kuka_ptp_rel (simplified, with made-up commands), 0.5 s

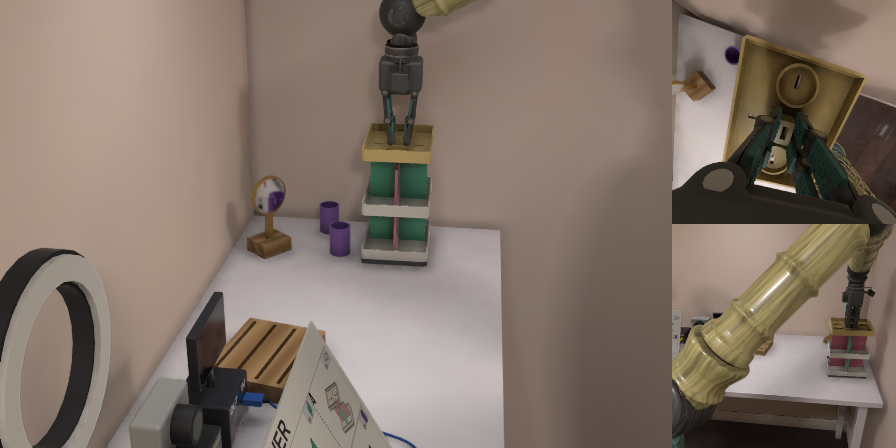R joints 149 37 6 90 -40 -62 82, 756 -518 246, 0 0 -100, -97 -23 0, 18. Torso joints 589. Base. Camera 280 1058 765, 33 -86 -40, -93 -36 0

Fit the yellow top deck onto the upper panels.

PTP_REL {A1 -0.24, A2 0.07, A3 -0.18, A4 0.26, A5 -0.09, A6 0.55, A7 0.03}
GRIP(0.0)
